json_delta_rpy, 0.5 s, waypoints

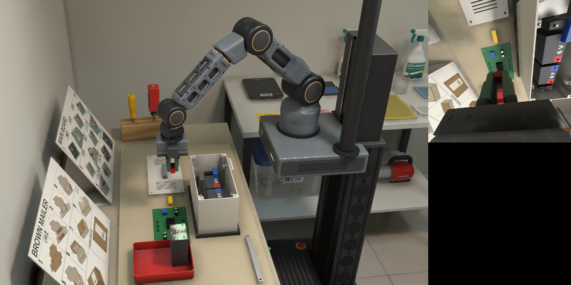R 526 202 995, 1 0 -100, -100 1 -1, 13. Base. Camera 595 1575 1920, -12 -84 -52, -99 13 2

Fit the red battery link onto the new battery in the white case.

{"arm": {"position": {"x": -130.7, "y": 98.3, "z": -11.3}, "rotation": {"roll": 0.4, "pitch": 0.3, "yaw": 0.5}, "grip": 0.00}}
